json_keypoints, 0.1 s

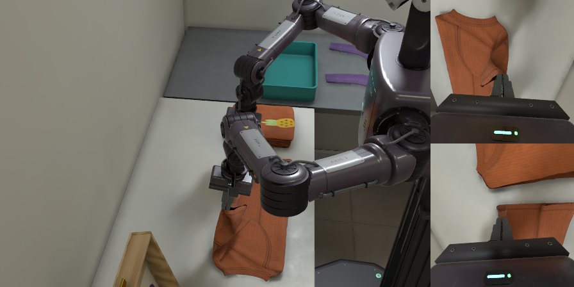R 488 -187 83, 15 0 -99, -99 -1 -15, 2. L 477 138 136, 14 0 -99, 99 2 14, 2. Base. Camera 328 1131 1245, 13 -74 -66, -99 -17 -1
{"right": {"points": [469.2, -187.0, 201.3, 498.4, -186.8, 84.4, 477.0, -187.1, 81.0]}, "left": {"points": [459.9, 137.6, 254.8, 487.6, 138.0, 137.5, 465.9, 137.5, 134.4]}, "base": [0.0, 0.0, 0.000]}

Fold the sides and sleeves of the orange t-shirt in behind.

{"right": {"points": [488.1, -186.7, 202.5, 508.5, -186.7, 83.8, 488.6, -186.9, 82.1]}, "left": {"points": [487.2, 135.4, 256.5, 506.0, 135.6, 137.6, 486.1, 135.1, 136.1]}}
